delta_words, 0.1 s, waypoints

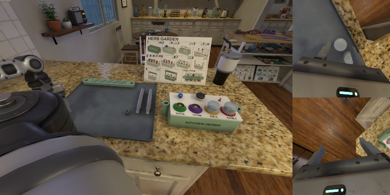R 466 98 -79, 0 100 0, -69 0 72, 110. L -375 369 335, 14 97 -18, -78 0 -62, 63. Base. Head 46 40. Camera 438, 0 64 77, 100 0 0

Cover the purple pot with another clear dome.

R right 0 L right 2 down 42 away 2 tipaway 1 B500500500 E499499
